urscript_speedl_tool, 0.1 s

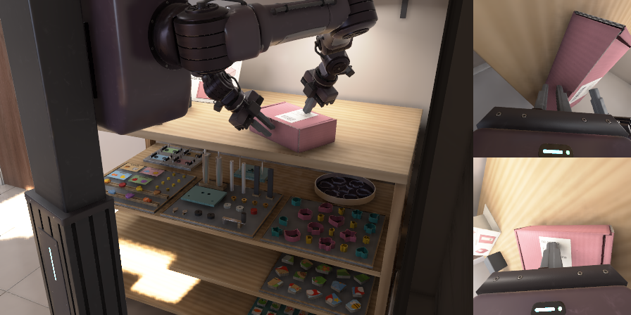R 219 416 1322, -23 84 49, 49 54 -69, 0. L 95 460 1255, 71 69 16, 46 -62 64, 16. Base. Camera 506, 0 40 92, 100 0 0

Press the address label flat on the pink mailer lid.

speedl(in_tool([-0.122, 0.003, -0.010, 0.00, 0.00, 0.00]), a=5) # right
rq_move(254) # right
speedl(in_tool([0.000, 0.000, 0.000, 0.00, 0.00, 0.00]), a=5) # left
rq_move(218) # left
set_base([0.000, 0.000, 0.00])
